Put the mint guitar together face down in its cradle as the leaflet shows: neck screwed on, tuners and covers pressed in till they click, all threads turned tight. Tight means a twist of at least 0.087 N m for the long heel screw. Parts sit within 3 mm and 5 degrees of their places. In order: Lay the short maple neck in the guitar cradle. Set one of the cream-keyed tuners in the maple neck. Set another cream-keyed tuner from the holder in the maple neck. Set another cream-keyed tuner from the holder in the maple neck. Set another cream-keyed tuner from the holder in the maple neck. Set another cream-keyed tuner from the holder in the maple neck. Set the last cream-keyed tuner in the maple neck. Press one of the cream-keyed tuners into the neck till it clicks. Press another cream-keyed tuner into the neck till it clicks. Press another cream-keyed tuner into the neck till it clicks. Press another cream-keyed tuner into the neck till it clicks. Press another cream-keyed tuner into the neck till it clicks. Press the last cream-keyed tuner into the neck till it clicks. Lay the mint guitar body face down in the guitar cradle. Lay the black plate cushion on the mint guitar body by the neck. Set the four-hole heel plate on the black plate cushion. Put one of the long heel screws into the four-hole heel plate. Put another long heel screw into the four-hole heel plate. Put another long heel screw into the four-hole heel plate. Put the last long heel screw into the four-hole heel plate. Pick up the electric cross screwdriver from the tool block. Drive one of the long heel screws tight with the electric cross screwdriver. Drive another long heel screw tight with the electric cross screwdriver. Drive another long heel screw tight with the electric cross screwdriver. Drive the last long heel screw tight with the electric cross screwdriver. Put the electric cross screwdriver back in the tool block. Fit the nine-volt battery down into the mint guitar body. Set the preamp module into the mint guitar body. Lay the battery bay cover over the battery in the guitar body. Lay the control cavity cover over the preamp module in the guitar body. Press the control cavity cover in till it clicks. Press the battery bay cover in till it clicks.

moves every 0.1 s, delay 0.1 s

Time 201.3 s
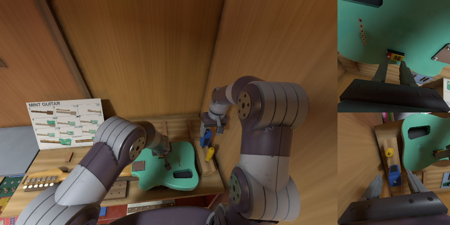C545 R550641356499600501400500490066e547544298 L491677355497592539402505481018e475566298

L499500497492462492500
L499501496492461491500
L500501496492461491500
L500500496492461491500
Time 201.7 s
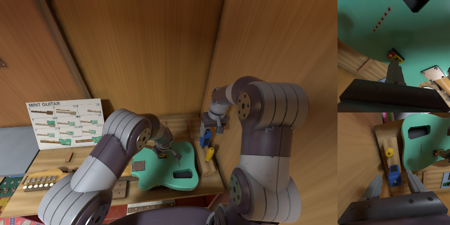C545 R550641355499600501400499490066e546544298 L491677354490597524428509432000e477566303

L501500496492461491500
L501500497492462491500
L501499498493466492500
L501500497494473493500
